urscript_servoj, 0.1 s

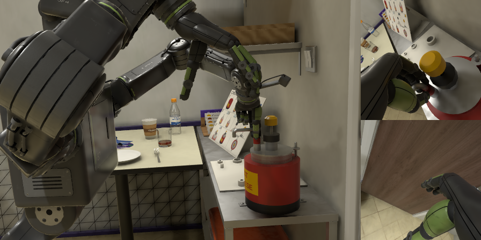R joints 127 55 -75 116 -83 103 -118, 379 -210 424, 0 0 -100, 100 0 0, 96, tips 15 -12 123, 21 106 124, 4 106 125, -13 107 122, -28 104 102. L joints 122 30 -121 96 89 -104 141, 505 249 232, 7 4 -100, -9 -99 -5, 6, tips 15 -35 124, 24 -60 126, 6 -52 124, -10 -43 56, -22 -42 51. Torso joints 341. Base. Camera 355 -837 501, -7 98 -19, 100 6 -6
servoj([2.2251, 0.9549, -1.3154, 2.0238, -1.4483, 1.8052, -2.0572]) # right
rq_move(0) # right
set_thumb([0.015, -0.012, 0.123]) # right
set_index([0.021, 0.106, 0.124]) # right
set_middle([0.004, 0.106, 0.125]) # right
set_ring([-0.013, 0.107, 0.122]) # right
set_little([-0.028, 0.104, 0.102]) # right
servoj([2.1266, 0.5181, -2.1173, 1.6675, 1.5534, -1.8068, 2.4589]) # left
rq_move(238) # left
set_thumb([0.015, -0.035, 0.124]) # left
set_index([0.024, -0.060, 0.126]) # left
set_middle([0.006, -0.052, 0.124]) # left
set_ring([-0.010, -0.043, 0.056]) # left
set_little([-0.022, -0.042, 0.051]) # left
set_torso([0.341])
set_base([0.000, 0.000, 0.0000])

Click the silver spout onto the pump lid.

servoj([2.1251, 0.5173, -2.1177, 1.6659, 1.5526, -1.8054, 2.4587]) # left
rq_move(183) # left
set_thumb([0.015, -0.028, 0.125]) # left
set_index([0.023, -0.070, 0.125]) # left
set_middle([0.006, -0.071, 0.125]) # left
set_ring([-0.010, -0.042, 0.060]) # left
set_little([-0.022, -0.041, 0.054]) # left
set_base([0.000, 0.000, -0.0003])
